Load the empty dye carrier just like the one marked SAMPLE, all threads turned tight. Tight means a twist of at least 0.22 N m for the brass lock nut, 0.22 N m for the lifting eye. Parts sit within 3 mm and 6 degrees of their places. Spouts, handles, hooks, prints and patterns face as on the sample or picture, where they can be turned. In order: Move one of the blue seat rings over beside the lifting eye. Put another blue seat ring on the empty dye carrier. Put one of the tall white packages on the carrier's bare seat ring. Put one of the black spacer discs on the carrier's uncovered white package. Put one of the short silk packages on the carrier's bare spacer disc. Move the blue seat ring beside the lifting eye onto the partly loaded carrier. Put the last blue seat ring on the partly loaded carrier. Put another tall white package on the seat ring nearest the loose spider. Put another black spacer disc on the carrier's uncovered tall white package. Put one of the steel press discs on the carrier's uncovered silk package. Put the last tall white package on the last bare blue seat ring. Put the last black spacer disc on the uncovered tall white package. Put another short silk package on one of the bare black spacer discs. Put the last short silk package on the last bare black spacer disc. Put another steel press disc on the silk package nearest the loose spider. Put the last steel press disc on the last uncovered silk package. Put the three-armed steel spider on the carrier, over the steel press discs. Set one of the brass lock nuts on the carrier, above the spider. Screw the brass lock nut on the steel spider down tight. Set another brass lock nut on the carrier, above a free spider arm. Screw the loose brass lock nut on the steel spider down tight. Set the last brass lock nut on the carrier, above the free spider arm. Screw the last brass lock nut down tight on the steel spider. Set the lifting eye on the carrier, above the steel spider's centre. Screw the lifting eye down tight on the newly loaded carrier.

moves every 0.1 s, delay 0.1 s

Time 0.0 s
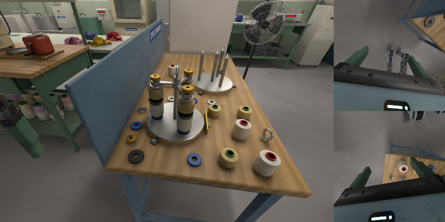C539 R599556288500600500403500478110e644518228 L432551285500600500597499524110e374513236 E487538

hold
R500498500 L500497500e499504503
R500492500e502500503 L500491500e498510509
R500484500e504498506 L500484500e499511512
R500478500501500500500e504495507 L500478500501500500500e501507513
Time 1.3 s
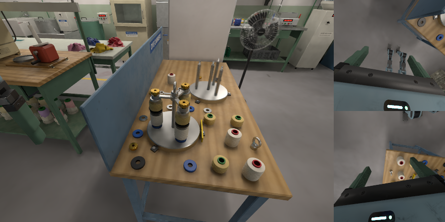C539 R598554293500600501403500478110e645528239 L430548290501600502597499524110e375531249 E487538

R500483500e502487503 L500484500e503485499
R500483500e502487504 L500483500e503483497
R500486501e502485502 L500487500e502483495
R500493501e501487501 L500494501499500500500e501488495
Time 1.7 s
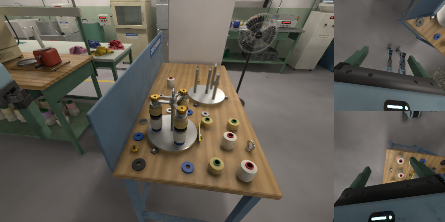C539 R597556298500600501403500478110e645532245 L429551294500600502597499524110e375534253 E487538

R500500501499500500500e501495500 L500501501
Re500500501
L500501500
hold
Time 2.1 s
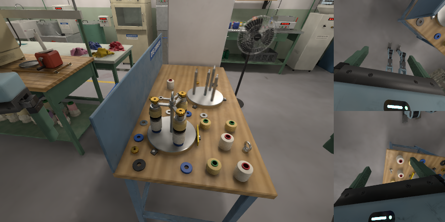C539 R596560300500600500403500478110e645533247 L429555297501600500597499524110e375535254 E487538

hold
hold
B500497499
B501494497
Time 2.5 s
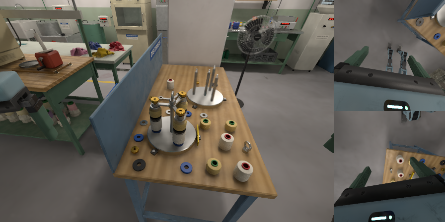C539 R596559300500600500403500478110e645533247 L429555297500600500597499524110e375535254 E487538

B502491496
R501500500 B502488495
B502484493
B503481491
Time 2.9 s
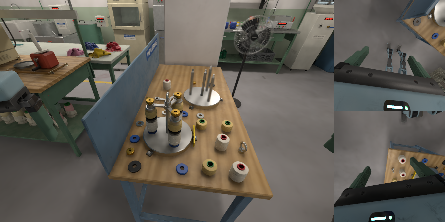C539 R596559300500600500402500478110e644533247 L429555297501600500597499524110e374535253 E487538

B504479490
B504476490
R500500501 B504473489
B504471487
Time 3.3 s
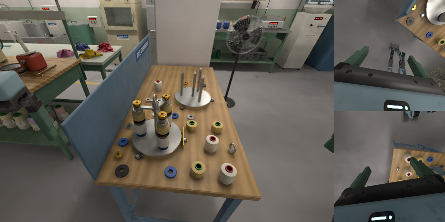C539 R596559300500600500403500478110e643533247 L429555297501600500597499524110e373535253 E487538

B505469486
B505467485
B505465485
B506464484
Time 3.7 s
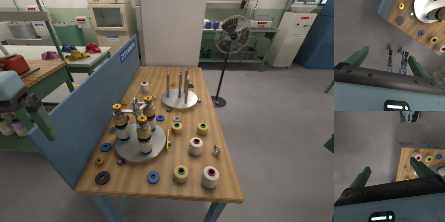C539 R596559300500600500403500478110e643533247 L429555297501600500597499524110e373535252 E487538

B506463483
B506462482
B506461483
B506460483
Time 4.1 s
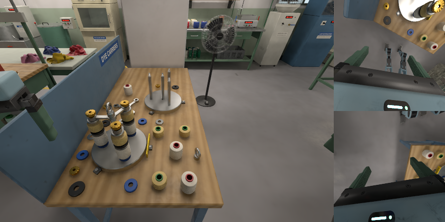C539 R596559300500600500403500478110e642533247 L429555297500600500597499524110e372535252 E487538

B506460482
B506460482
B506460482
B506461483
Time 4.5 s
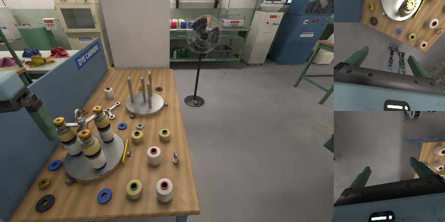C539 R596559300500600500403500478110e644533247 L429555297500600500597499524110e375535254 E487538

B506462483
B505463484
B505465484
B505466485
